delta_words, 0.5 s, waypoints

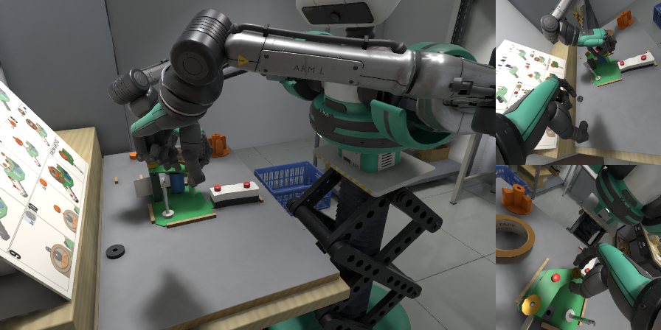R -142 328 691, 0 100 1, 92 -1 39, 36, tips 15 21 125, 24 72 125, 6 72 125, -10 40 66, -21 40 59. L -105 227 436, -1 100 1, 67 1 -74, 37, tips 15 -11 113, 15 -83 114, 7 -44 74, -10 -40 66, -21 -39 60. Base. Camera 440, 0 43 90, 100 1 0

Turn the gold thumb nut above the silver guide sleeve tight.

R left 1 up 1 cw 6 close 31t501510499i500494500m500494500r500500499l500500500 L right 0 close 1t499500500i500500500m500500500r500500500l501500500 B500500500
